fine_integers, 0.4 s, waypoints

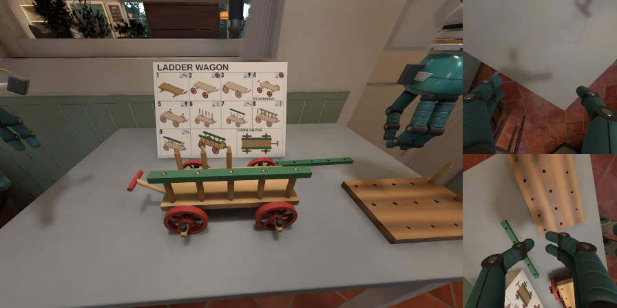R 457 -358 893, -1 -2 -100, -95 32 0, 17, tips 0 -18 145, 12 17 147, -12 16 146. L 439 379 881, 1 0 -100, -85 -53 0, 118, tips 0 69 145, 12 -67 147, -12 -67 147. Base. Head -3 36. Camera 196 -5 1051, 81 -4 -58, -5 -100 0
45749,-35826,89289,18184,-25392,133,1731,0,-1766,14539,1151,1703,14693,-1151,1646,14611,43863,37914,88133,-27510,15168,-126,11835,0,6868,14537,1151,-6672,14670,-1151,-6683,14664,0,0,0,-511,6203

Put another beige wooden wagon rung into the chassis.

45362,-51753,87156,13032,-28620,113,1740,0,-1817,14538,1152,1736,14663,-1152,1669,14614,43873,37921,88129,-27508,15166,-117,11844,0,6834,14545,1151,-6651,14674,-1152,-6661,14669,1,-1,0,-526,6192
